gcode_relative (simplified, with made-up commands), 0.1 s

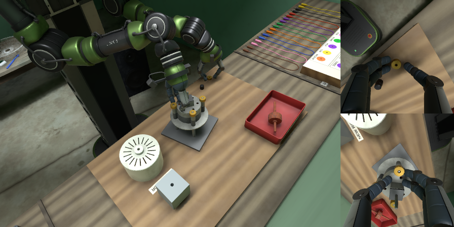R 480 53 161, 0 0 -100, -95 31 0, 23, tips 0 -20 146, 12 23 148, -12 17 146. L 375 345 29, 0 0 -100, 70 71 0, 28, tips 0 23 145, 12 -22 147, -12 -22 147. Base. Camera 842 -253 658, -53 39 -75, 69 72 -11

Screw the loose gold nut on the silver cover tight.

T1 G91 G1 X-1.4 Y-8.6 Z0.3 A0.0 B0.0 C0.0 S20.9
T2 G91 G1 X0.0 Y0.0 Z0.0 A0.0 B0.0 C0.0 S27.7
